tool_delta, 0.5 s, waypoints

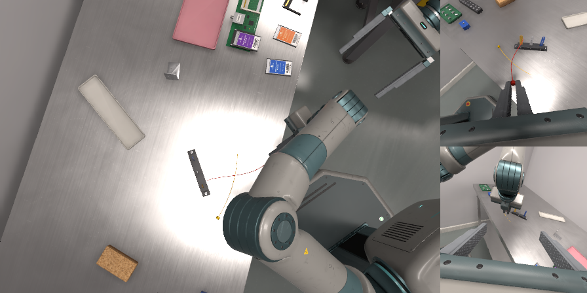R 346 794 280, -71 46 -53, -64 -10 76, 128. L 158 934 86, -44 84 -31, -57 0 82, 11. Camera 1098, 0 99 12, 100 0 0

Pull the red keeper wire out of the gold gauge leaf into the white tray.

R500500500500500500500 L508514494498504501489
